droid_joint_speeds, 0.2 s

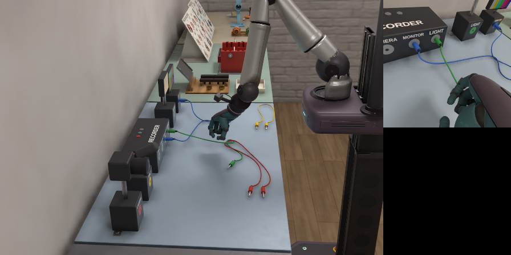R joints 10 43 24 128 59 -37 3, 473 43 62, 19 31 -93, 59 -80 -14, 11, tips 18 28 107, 17 66 108, 7 43 75, -10 40 66, -21 39 59. Torso joints 803. Base. Camera 358 1635 864, 12 -90 -42, -99 -11 -4

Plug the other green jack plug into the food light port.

[-0.29, 0.45, 0.14, 0.47, -0.90, -1.04, 0.45, 0.88, 0.000, 0.000, 0.000, 0.000, 0.000, 0.000, 0.000, 0.000, 0.000, 0.000, 0.000, 0.000, 0.000, 0.000, 0.000, 0.000, 0.000, 0.000, 0.00]
